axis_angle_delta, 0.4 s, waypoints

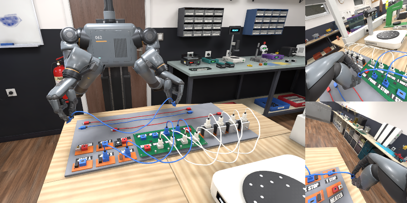R 606 -159 149, 21 10 -97, 68 -73 7, 0, tips 14 34 123, 24 57 124, 6 45 63, -14 43 56. L 521 258 136, 33 -7 -94, -37 -93 -6, 1, tips 15 -33 123, 24 -57 125, 6 -45 63, -14 -43 56. Base. Camera 1190 36 444, -90 17 -41, 19 98 -1

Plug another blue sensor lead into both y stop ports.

right position: 4.5 -2.2 1.0; rotation: 0.70 -0.36 -0.62 21.5; gripper: 0.0; thumb: 0.3 1.1 -0.3; index: -0.1 -1.0 -0.4; middle: 0.0 0.0 0.0; ring: 0.0 0.0 0.0
left position: 2.7 -5.4 -0.5; rotation: -0.41 -0.49 0.77 24.8; gripper: 0.0; thumb: 0.4 -1.1 -0.4; index: -0.1 1.2 -0.5; middle: 0.0 0.0 0.0; ring: 0.0 0.1 0.0
base: 0.0 0.0 0.0
